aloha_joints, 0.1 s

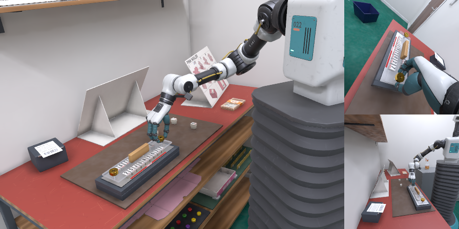R joints -18 52 111 52 -50 -8, 378 -387 89, -1 -2 -100, 92 39 -1, 28, tips 16 26 124, 24 69 125, 6 68 124, -10 42 57, -22 41 52. Torso joints 444. Base. Camera 641 618 637, -28 -87 -40, -94 33 -7
[-0.306, 0.899, 1.945, 0.915, -0.878, -0.145, 0.29, 0.016, 0.026, 0.124, 0.024, 0.069, 0.125, 0.006, 0.068, 0.124, -0.010, 0.042, 0.057, -0.022, 0.041, 0.052, 0.444, 0.000, 0.000, 0.000]

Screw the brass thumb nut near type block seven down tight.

[-0.202, 0.943, 1.841, 1.279, -0.992, -0.653, 0.28, 0.016, 0.026, 0.124, 0.024, 0.068, 0.125, 0.006, 0.068, 0.124, -0.010, 0.042, 0.057, -0.022, 0.041, 0.052, 0.444, 0.000, 0.000, 0.000]
